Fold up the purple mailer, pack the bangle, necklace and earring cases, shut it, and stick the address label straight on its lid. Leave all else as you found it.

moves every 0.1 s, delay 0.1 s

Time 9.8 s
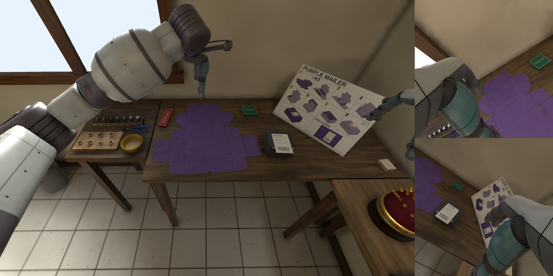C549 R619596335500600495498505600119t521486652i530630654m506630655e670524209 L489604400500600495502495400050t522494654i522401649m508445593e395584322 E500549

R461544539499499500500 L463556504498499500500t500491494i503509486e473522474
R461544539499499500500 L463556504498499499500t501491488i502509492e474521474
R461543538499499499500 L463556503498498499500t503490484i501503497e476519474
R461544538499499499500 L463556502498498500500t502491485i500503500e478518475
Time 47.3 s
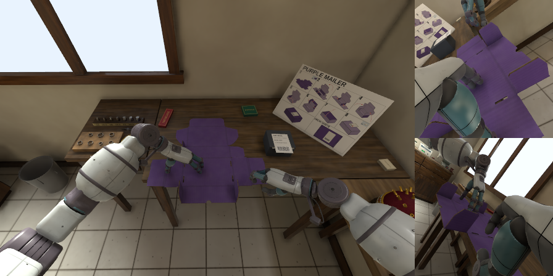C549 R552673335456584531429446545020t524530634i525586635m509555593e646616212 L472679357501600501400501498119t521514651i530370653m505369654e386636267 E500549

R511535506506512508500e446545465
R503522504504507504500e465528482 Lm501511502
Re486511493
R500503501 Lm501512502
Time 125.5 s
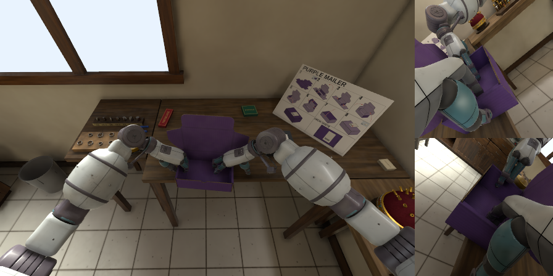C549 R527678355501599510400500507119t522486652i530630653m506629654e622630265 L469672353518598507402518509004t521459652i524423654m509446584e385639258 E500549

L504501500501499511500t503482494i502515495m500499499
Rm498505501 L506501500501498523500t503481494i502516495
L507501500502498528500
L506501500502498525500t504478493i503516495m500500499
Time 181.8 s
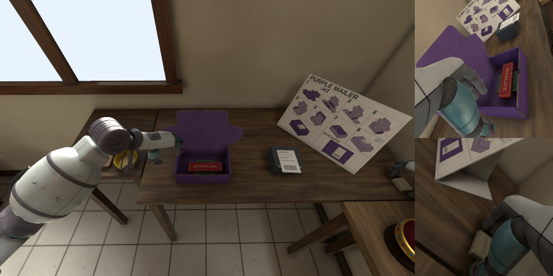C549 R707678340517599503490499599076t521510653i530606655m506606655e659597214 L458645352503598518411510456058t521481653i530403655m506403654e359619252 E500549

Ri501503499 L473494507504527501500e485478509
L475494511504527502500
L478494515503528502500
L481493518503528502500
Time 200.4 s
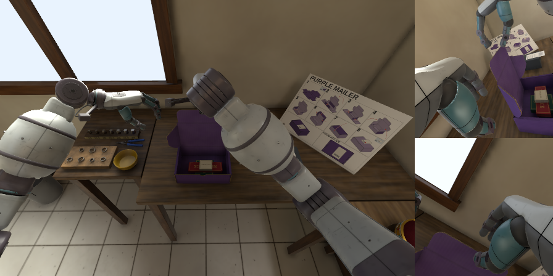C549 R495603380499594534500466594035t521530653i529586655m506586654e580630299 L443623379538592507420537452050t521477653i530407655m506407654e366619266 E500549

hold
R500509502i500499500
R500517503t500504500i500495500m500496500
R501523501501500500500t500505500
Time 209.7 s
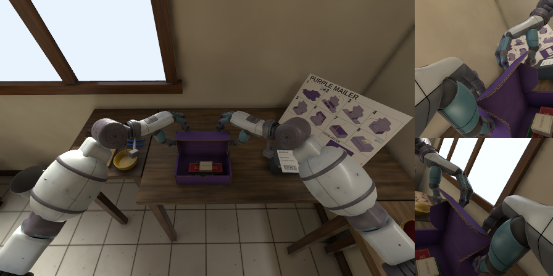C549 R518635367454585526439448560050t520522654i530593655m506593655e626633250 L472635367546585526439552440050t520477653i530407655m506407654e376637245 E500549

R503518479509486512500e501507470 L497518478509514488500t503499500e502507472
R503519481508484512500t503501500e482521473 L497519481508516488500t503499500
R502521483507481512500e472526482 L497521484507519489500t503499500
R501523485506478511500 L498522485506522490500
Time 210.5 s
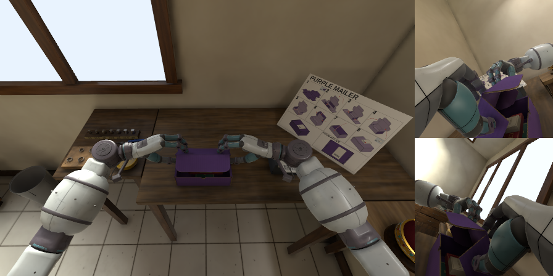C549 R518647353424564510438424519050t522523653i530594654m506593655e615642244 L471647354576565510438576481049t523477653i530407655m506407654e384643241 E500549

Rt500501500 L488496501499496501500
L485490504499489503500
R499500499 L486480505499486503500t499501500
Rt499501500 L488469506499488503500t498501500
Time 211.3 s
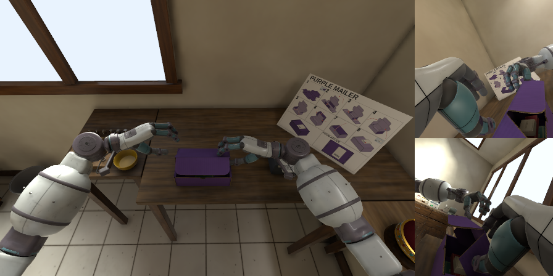C549 R518648352424564507438424518050t522523653i530594655m506593655e615642244 L463630357563574523438567459050t521477653i530407655m506407654e366630237 E500549

L519492494490484511500e483482509
Rt499501500 L521495494490484511500e501499512
L521497495489483512500
Rt498501500 L521496496489482512500
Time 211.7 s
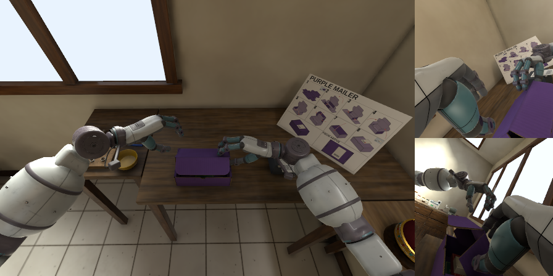C549 R518648352424564506437424518049t522523654i530593655m506593655e615642245 L469626355545586524440549437050t521477653i530407655m506407654e364628242 E500549

Ri501498500 L523496496487480514500
L526497496486478515500
Rt499501499 L528496497485476517500
L529499497485477517500
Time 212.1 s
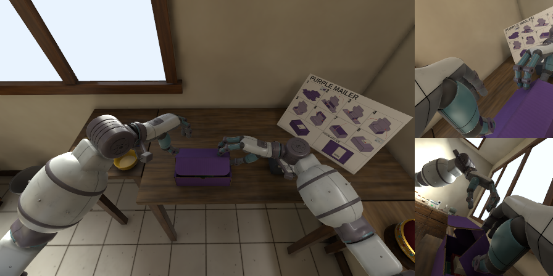C549 R518648352424564507437424518050t521523654i530593655m506593655e615642245 L478626353522596517455526415050t521477653i530407655m506407654e382637258 E500549

Ri500498499 L532507497487481514500
L532517497490486511500
L528522497494492507500
Rt499502500 L520520499
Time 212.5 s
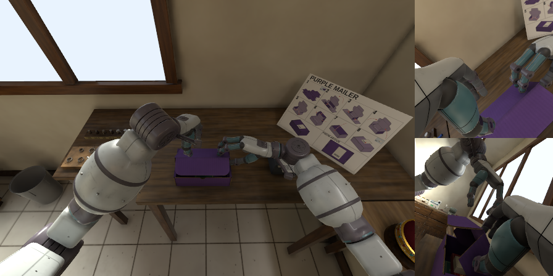C549 R518648352424564506437424518050t521523653i530593654m506593655e615642244 L489629351502600504475505403050t521477653i530407655m506407654e402641273 E500549

Rt500502500 L510513499
Ri499498500 L503505500
hold
hold
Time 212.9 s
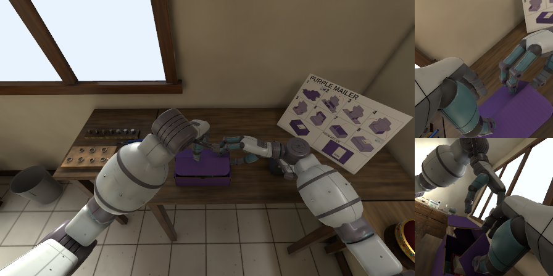C549 R518648352424564507437424518050t521522653i530593654m506593655e615642245 L493634351501600504476504403050t521477653i530407655m506407654e404642273 E500549

Ri500498500
Rt500502500
hold
R499500500
hold
Rt501502500i501498500
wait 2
L499501498
L499508493
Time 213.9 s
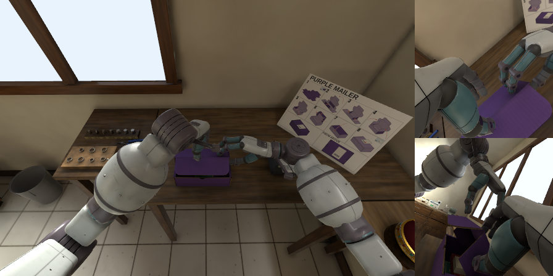C549 R518648352424564507438424518050t521523653i530593655m506593655e615642245 L493634351501600504476504403050t521477653i530407655m506407654e404642273 E500549

R500500498 L499516487
R504499492501501500500 L499520485
R508497486500503500500 L498516487
R512493491500509498500 L499509492
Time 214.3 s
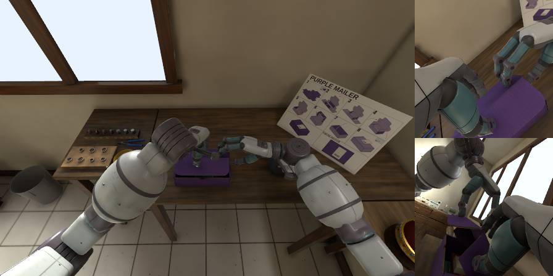C549 R519648350424564508438424518049t522523653i530593655m506593655e617642241 L492640347501600503476504403050t521477653i530407655m506407654e401644266 E500549

R514488501499514496500
R513484511497517493500t500499500 L500501500
R509482517494518491500i500501500
R505482522493518488500
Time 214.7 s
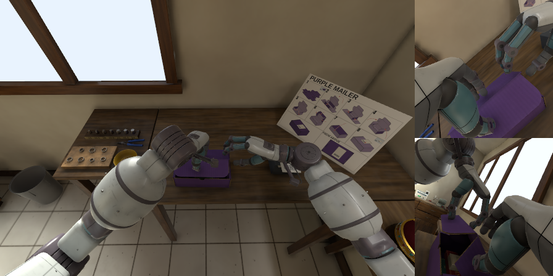C549 R524643352431570519437429532048t522524653i530591655m506593655e626636236 L492641345501600504476504403050t521477653i530407655m506407654e400645265 E500549

R502483526493517485500 L500501500
R493492533493507483500e508479548
R481506540492493480500e470503567
R470518545490483478500e439518581
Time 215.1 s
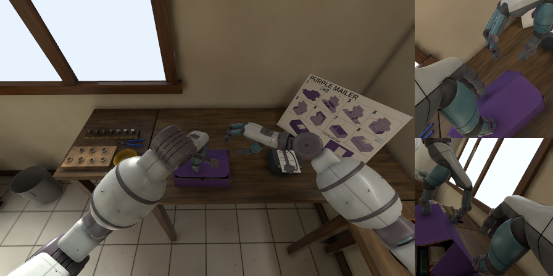C549 R525639362449583522432445549049t522523653i530592655m506593655e633627247 L492641346501600504476504403050t521477653i530407655m506407654e400645265 E500549

R467521545490479477500e426515585
R467520543490479478500e422505582
R468518541491479478500e427489580
R466523533492481480500e440479569
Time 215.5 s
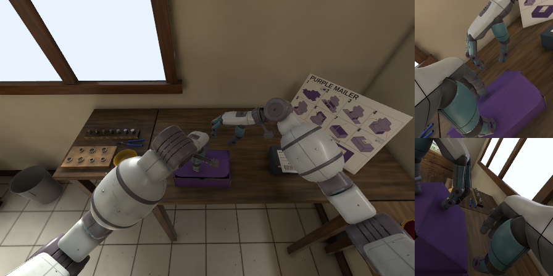C549 R513649380476597497407478530049t522523653i530592655m506593655e599631286 L492642345500600503476503403050t521478653i530407655m506407654e401645265 E500549

R464532523494485483500
R465540507496490488500 Lt500499500
R469541493
R477535484500499498500 L500501499503500499500
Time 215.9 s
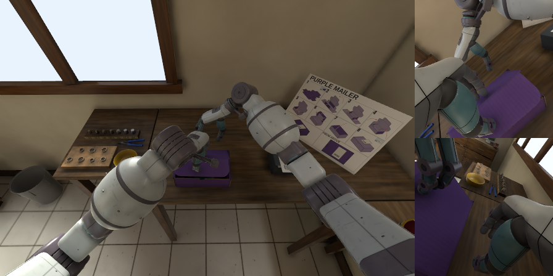C549 R500662387498599485401500512049t522523653i530592655m506593655e583627300 L492642345501600503476503403050t521477653i530407655m506407654e401645265 E500549

R486526479 L500505499508500498500
R493515483 L499508499513500497500
R497507491 L499510500516500496500
R499502498 L499511502516500496500
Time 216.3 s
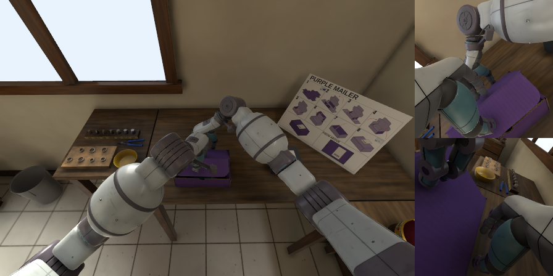C549 R495671380499599486401500512049t522523653i530592655m506593655e582631297 L492643346503599512476513404050t521477653i530407655m506407654e398646259 E500549

L499511504513500496500
L499513506510500497500
L500515507508500498500
Ri500501500 L500516507506500499500
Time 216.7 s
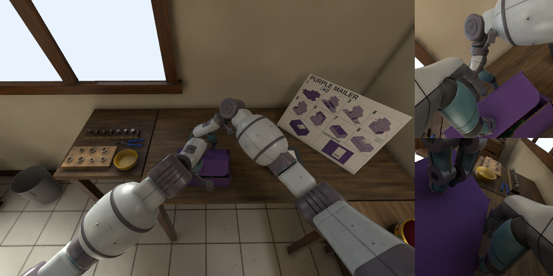C549 R494672380498599486401500512049t522523653i530592655m506593655e582631296 L492647348508595531477532408050t521478653i530407655m506407654e392647246 E500549

L499515506505500499500
L499513503505500499500
Ri500501500 L499511500506500498500t500497500
Rt500499500 L499509497508500498500
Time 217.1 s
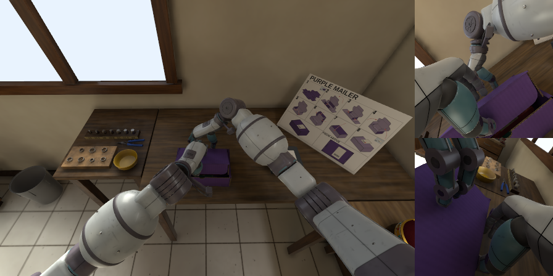C549 R494672380498599486401500513049t521523653i530593655m506593655e582631296 L492652349509592537478538410052t522479653i530407655m506407654e391648241 E500549

L499509495509500498500t500496500
L499508494509500498500
L499508494508500498500
L499507495507500498500t500497500e496500480
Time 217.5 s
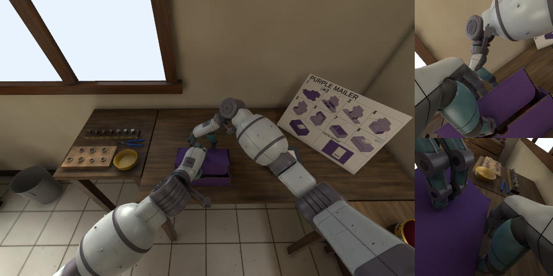C549 R494672380498599486401500512049t521523653i530593654m506593655e582631296 L492654348511588546479547414050t522477653i530406655m506407654e391648233 E500549

L499506496506500499500e497499484
L499504497e498500489
Li500502500
L500502500t499499500i500503499
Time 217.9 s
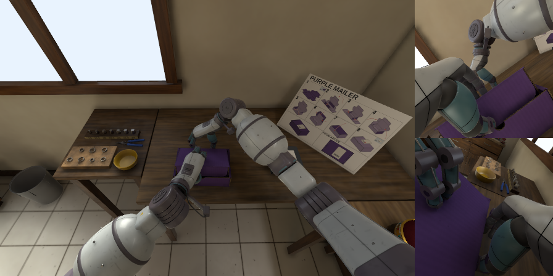C549 R494672380498599486401500512050t521523653i530593654m506593655e582631296 L492656346513584552479554418050t522476653i530405655m506407654e390648227 E500549

hold
Li500504499m500501500
Rt500502500i500499500m500498500 Li500504500
Rt500505500i500495500m500495500 L500500501493501501500t499500500
R501498501 L499499501485502503500i500505500
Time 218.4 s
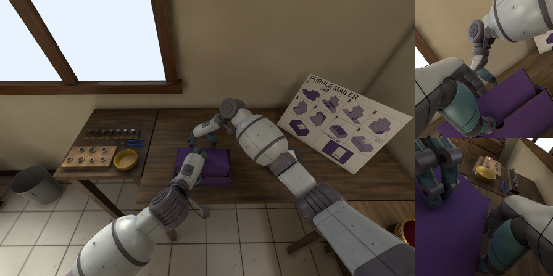C549 R494672380498599486401500512049t521523653i530593654m506592655e582631296 L492656346513585552480553418049t522476653i530405655m506406654e389648228 E500549

R508489506500501500500t500505500i500495500m500496500 L499498501478502506500
R517478510500502500500t500502500i500498500m500499500 L500500499475502507500
R529466508t501508499i500495499m500497499 L502502498475501507500t500499500
R536460499500501500500t501514497i500491498m500495498 L502505497477501507500t500501500m500502500e514496543
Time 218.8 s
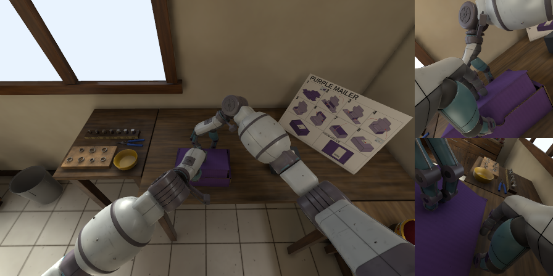C549 R499666382498599486401500514039t521528653i530588655m506588654e586629297 L491656345507597525475526407049t521476653i530408655m506406654e391646246 E500549

R545459491503504502500t500499500i501500500m500499500 L502508497480500506500e514497535
R550463485506509504500t499495501i500502501 L501509498483500505500m500501500
R550481478509515506500 L501510498488500503500m500499500
R546496473512519508500t500497501e556515433 L501508499493500502500
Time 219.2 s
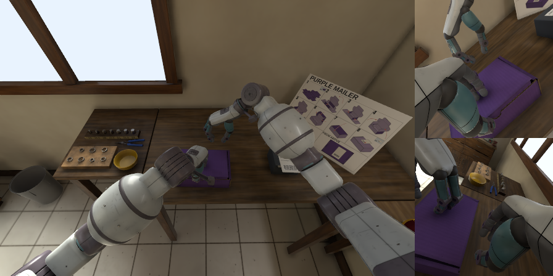C549 R517651379494600493403496522035t521531653i530586654m506586654e604629286 L491660343500600499474499404048t521477653i530409655m506408654e396646257 E500549

R542506471513520509500m500501500e552516423 L500506499496500501500i500501500
R539507472514520509500 L500504500
R536509474513520509500 L500505500i501500500
R534510475513519509500 Li501499500
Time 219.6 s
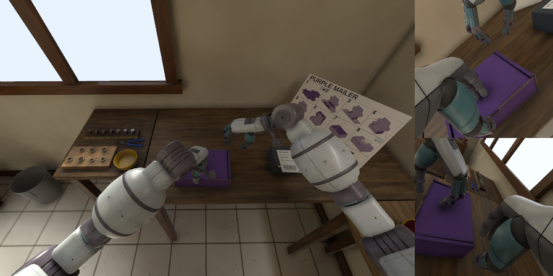C549 R532651369483598514414478545037t521529654i530586655m506587654e621635256 L491660343499600495474495404049t521477653i530409654m506407654e396646258 E500549

R534509475513519509500 L500505499
R534509475513519508500 L500504499
R534509475513519508500e494512418 L500500499i500498501
R533510475513519508500 L500495500i500498501
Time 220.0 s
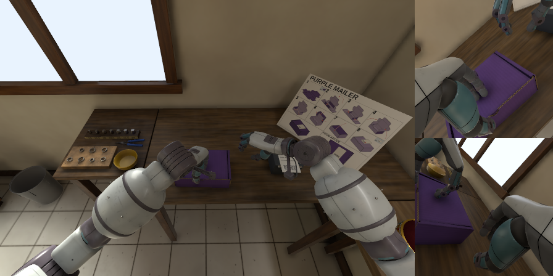C549 R545654360478591536431460561037t521529654i530586655m506587654e624638224 L491660343499600496474495404049t521477653i530409654m506407654e396646258 E500549

R534511474514520508500 L497488501500501501500m500500501
R536511472515522508500 L489479502500502501500i500499500
R539512470515523509500 L479476504501505501500
R541513467516525510500 L468479510502515501500
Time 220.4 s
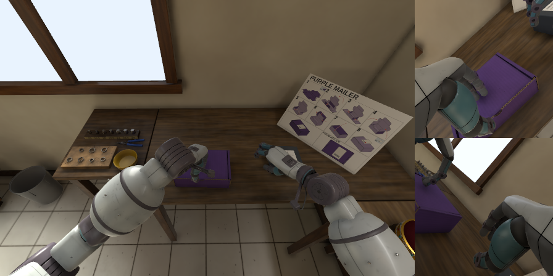C549 R559657350481579558455440567037t521529654i530586655m506587654e612642191 L488655342498600495472495404050t521477653i530407655m506406655e393643260 E500549

R543514467517526510500 L459486516503525501500
R541515468517525509500 L454492521503531501500
R537513472515523508500 L454496523503534501500i500501500
R530511477512519507500 L455497523504535501500
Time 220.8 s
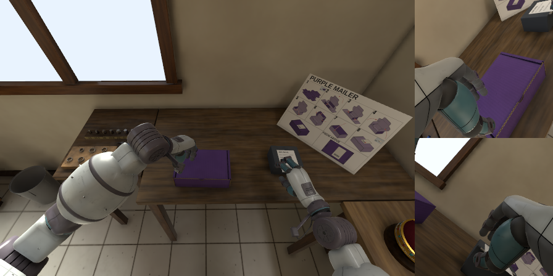C549 R577660339493562578487422561037t521529654i530586655m506587654e598640168 L473649349495600500441498419050t521477653i530406655m506406655e372628262 E500549

R522509482509515505500 L455497524504534500500
R513507489505509502500 L454496523504534500500
R505504496502504501500 L454496523504534500500
L456497522503532501500
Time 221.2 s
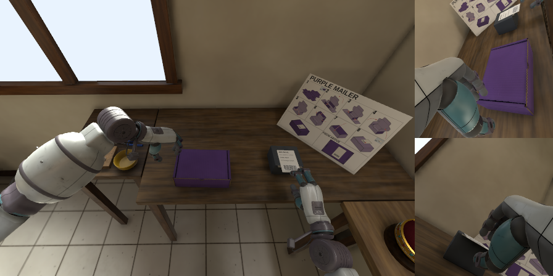C549 R585662333503553585502415553037t521529654i530586655m506587654e591639162 L455647358496600508410500456050t521477653i530407655m506407655e358612264 E500549

L461498521503529501500
L469499517502524501500
L476499512502518501500
L487499507501510501500
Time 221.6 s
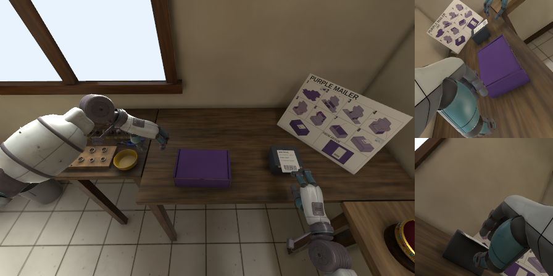C549 R585662333503553585502415553037t521529654i530586655m506587654e591640162 L440646366500599513400501493050t521477653i530407655m506407655e355606268 E500549

hold
hold
L500500500500500500500
hold
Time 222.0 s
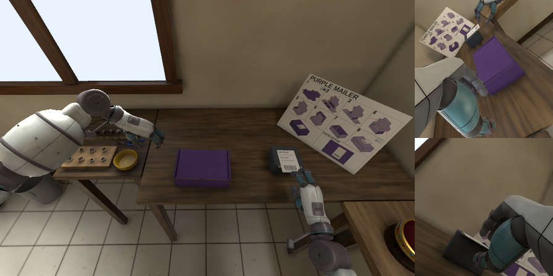C549 R585662333503553585502415553037t521529654i530586655m506587654e591640162 L438646367500599514400500499050t521477653i530407655m506407655e356606269 E500549

hold
hold
Lt506497500i500495500m500499500
Lt537479497i501472498m500485502
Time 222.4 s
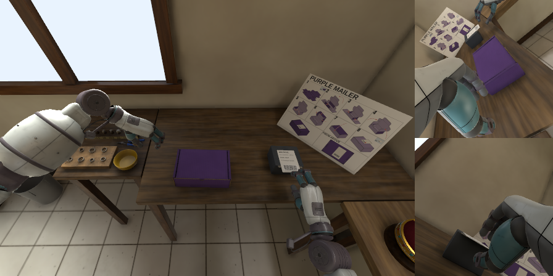C549 R585662333503553585502415553037t521529654i530586655m506587654e591640162 L438646367500599514400500499050t522477654i530407655m506406655e356606269 E500549

Lt561453482i504442486m500458502
Lt560430461i506434475m500423484
Lt527421446i506449472m500424472
Lt494436452m501455477
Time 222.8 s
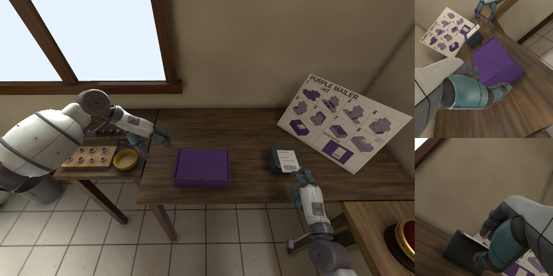C549 R585662333503553585502415553037t521529654i530586655m506587654e591640162 L438646367500599514400500499054t593410619i536338634m506333645e356606269 E500549

Lt482463473i502488490m501484488
Lt485484489i501492492m500491491
Lt492495497m500492492
R500501504t500505500i500496500m500497500 Lt496498500
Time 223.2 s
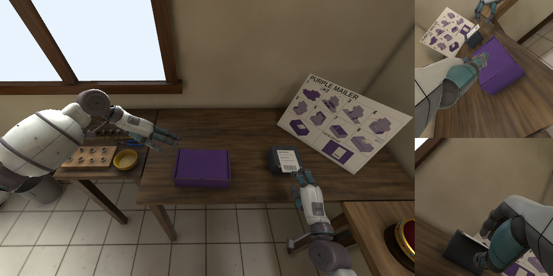C549 R585662333503553585502415553037t521529654i530586655m506587654e591640162 L438646367500599514400500499034t576373592i538325622m506314630e356606269 E500549

R500502511t500506500i500495500m500495500
R501503517t500506500i500495500
R501503519t500505500i500495500m500495500
R501503518t500505500i500495500m500495500 Lt501500500
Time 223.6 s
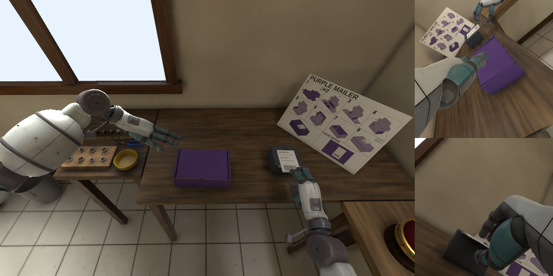C549 R585663339503553585502415553025t521536654i530581655m506582654e590643167 L438646367500599514400500499035t573372592i538323620m506311626e356606269 E500549

R500502515t500505500i500495500m500495500
R500501513t500505500i500494500m500495500 Lt499499500
R500499512t500505500i500494500m500495500 Lt496498500
R500499510t500505500i500494500m500495500
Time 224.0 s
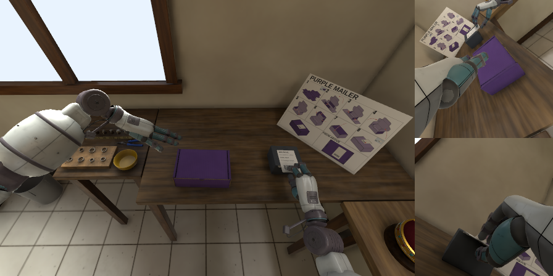C549 R585664345503553585502415553013t522542654i529574655m506576654e589646172 L438646367500599514400500499035t574373592i538323620m506311626e356606269 E500549

R500500505t500505500i500494500m500495500 Lt498499500
Rt500505500i500499500m500495500 Lt498499500
Rt500505500m500495500 Lt499500500
Rt500506499m500500499
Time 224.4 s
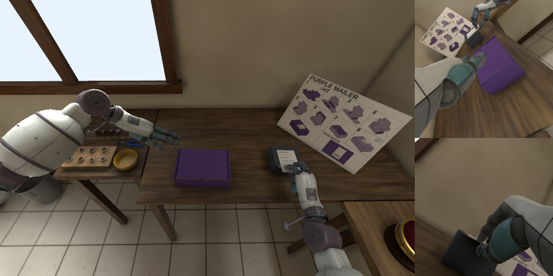C549 R585663346503553585502415553005t522547654i530572655m506572655e588647174 L438646367500599514400500499035t572372592i538323620m506311626e356606269 E500549

Rt500503499i500495499m500498499 Lt502501500
Rt500507497i500492498m500496498 Lt501500500
Ri500491497 L500500500
Rt501508497
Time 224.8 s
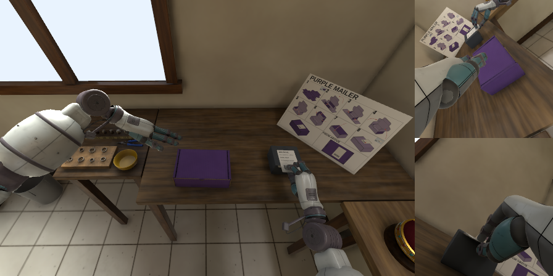C549 R585663346503553585502415553002t522549653i530570655m506572655e588647174 L438646367500599514400500499035t573372592i538323620m506311626e356606269 E500549

Ri500492497m500496498 Lt500500499
Rt501508497i500491497m500495498 Lt501500500
Rt501508497i500490497 Lt499500500
R500501499
